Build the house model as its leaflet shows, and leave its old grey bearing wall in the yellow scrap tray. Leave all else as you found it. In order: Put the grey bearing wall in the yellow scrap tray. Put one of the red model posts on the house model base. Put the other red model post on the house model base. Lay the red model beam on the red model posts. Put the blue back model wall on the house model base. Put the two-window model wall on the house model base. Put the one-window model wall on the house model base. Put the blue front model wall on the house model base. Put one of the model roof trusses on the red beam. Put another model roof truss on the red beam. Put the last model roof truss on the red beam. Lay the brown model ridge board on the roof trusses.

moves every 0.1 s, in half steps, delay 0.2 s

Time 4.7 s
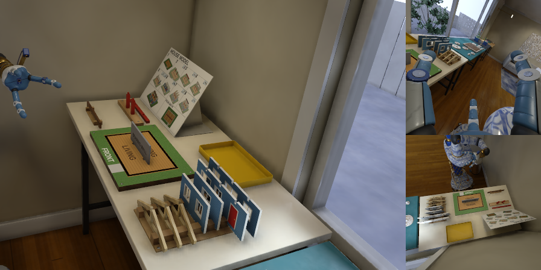C528 R385629539574507433433507426142t500418647i571541647m429541647e270649544

hold
Rt500506500i495497500m505497500
R500498500t500512500i490494500m510494500
Rt500511500i490494500m510494500
R500498500t500509499i491495499m509495499
Rt500506500i491495500m509495500
Rt500505500i490495500m510495500
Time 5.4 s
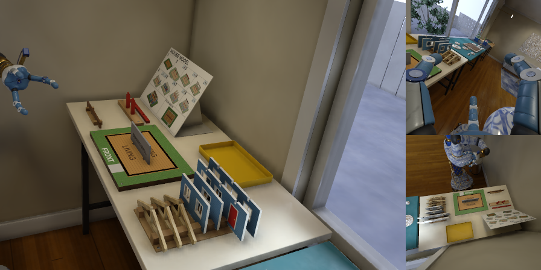C528 R384628539574507433433507426123t500430647i560535647m440535647e270649544

Rt500506500i490494500m510494500
Rt500507500i490494500m510494500
R502492499t500508500i490494500m510494500e500492500
R502476499t500508500i490494500m510494500e500476500
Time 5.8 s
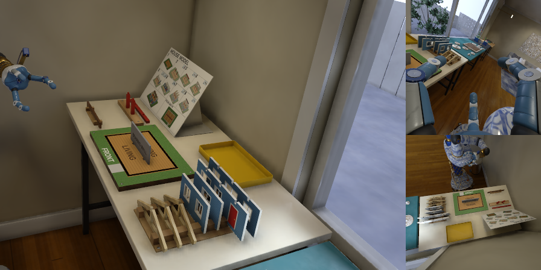C528 R384628539574507433433507426100t500438647i549528647m451528647e270649544

R500462500t500508500i490494500m510494500e500462500
R499452498t500508500i490494500m510494500e500454500
R500450500t500508500i489494500m511494500e501454502
R500456500t500511500i489494500m511494500e500456500
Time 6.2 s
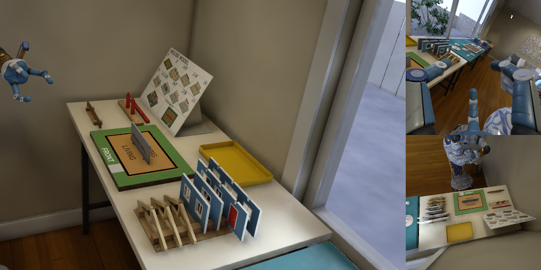C528 R385622539574507433433507426075t500448647i537521647m463521647e270644544

R500470500t500512500i489494500m511494500e499466498
R500486500t500512500i489494500m511494500
Rt500512500i495497500m505497500
Rt500513500i496497500m504497500
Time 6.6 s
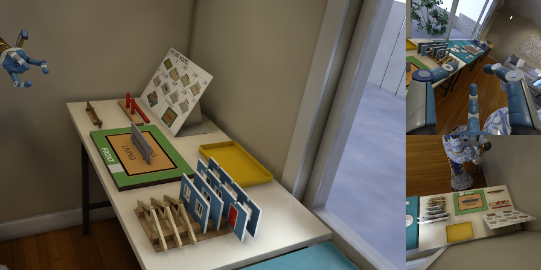C528 R385614539574507433433507426047t500461647i524514647m476514647e270635544

Rt500512500
Rt500506498i489494496m511494496
Rt500502500i499500500m501500500
Rt500502500i501501500m499501500 B504502498
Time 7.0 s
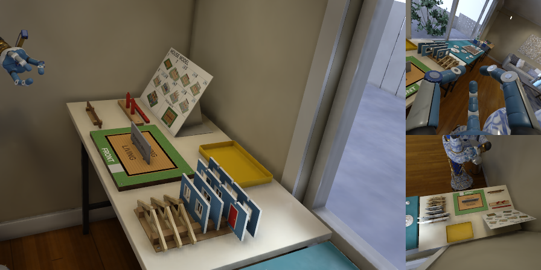C528 R385614539574507433433507426030t500475647i519511647m481511647e270635544

B510506496
B518510493
B525513490
B531517487
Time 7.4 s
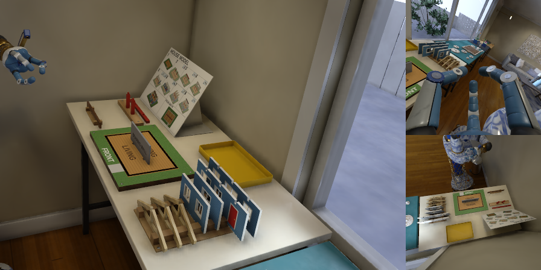C528 R386614541573507432432507427025t500479646i518510646m482510646e271635547

B536520485
B540522484
B544524482
B547525481
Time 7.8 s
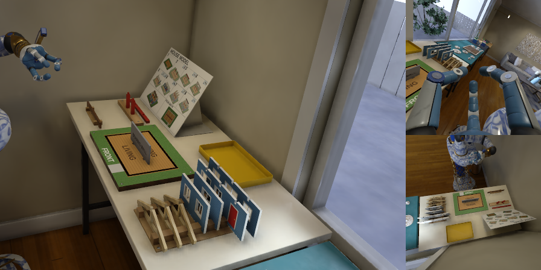C528 R395614553571507430429507430026t500479646i518511646m482511646e280635562

B549526480
B549526480
B547525481
B544524482
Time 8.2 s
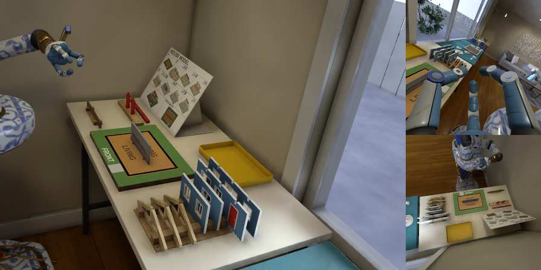C528 R409614570566507425425507434026t500479646i518511646m482511646e294635585

B540522483
B536520485
B531517488
B525514490
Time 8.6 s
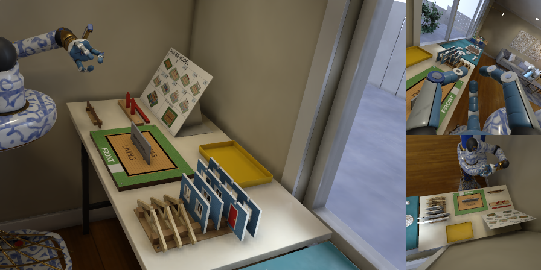C528 R422614584562507422422507438026t500479646i518511646m482511646e309635606

B517509493
B510505496
hold
hold
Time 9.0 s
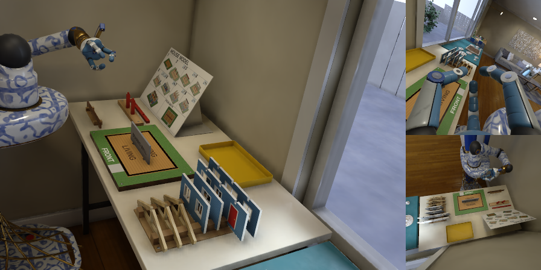C528 R430614591560507420420507440026t500479646i518511646m482511646e318635618

hold
hold
hold
R504502499499500503500
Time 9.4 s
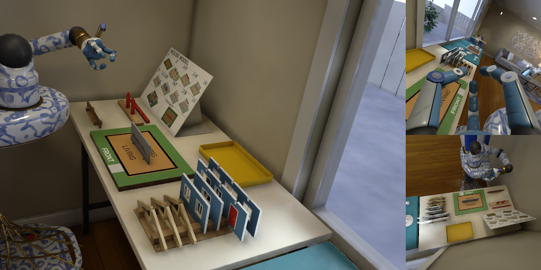C528 R430614592560507420420507440026t500479646i518511646m482511646e318635619

R518512491498500507500
R540526482495498517500
R560542470493496528500
R574558459494494538500
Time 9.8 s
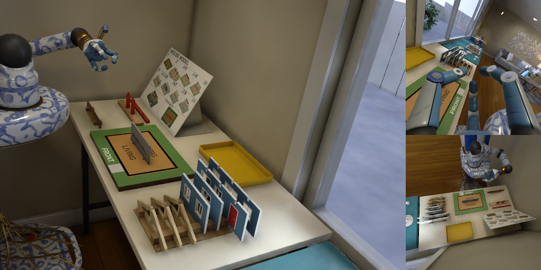C528 R432615591560507420420504440026t500479646i518511646m482511646e319634620

R585578447495490544500
R585596436496488548500
R580610427501484551500
R570622422505480551500
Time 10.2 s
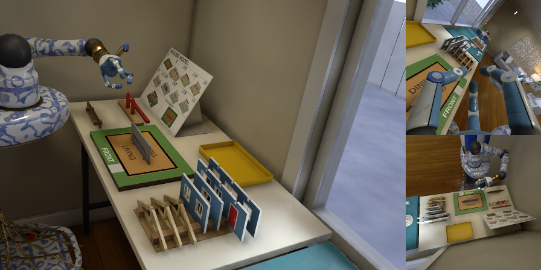C528 R450631581559521422426476438026t500479646i518511646m482511646e330626628

R555626423510478545500
R539618431511478538500e633398521
R525606438513476529500e643392502
R514584449512478517500e648384481
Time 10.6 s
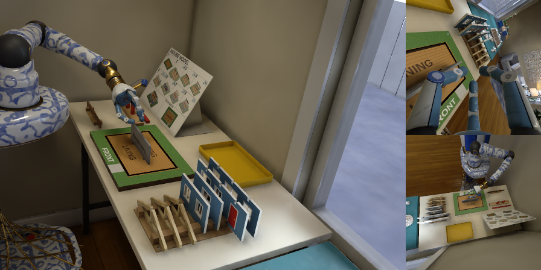C528 R464658564557544430447455428026t500479646i518511646m482511646e353611638

R508554457507482508500e649378460
R503526467503488501500e647376435
R504514475502500493500e631396420
R492504496513518489500e607396407
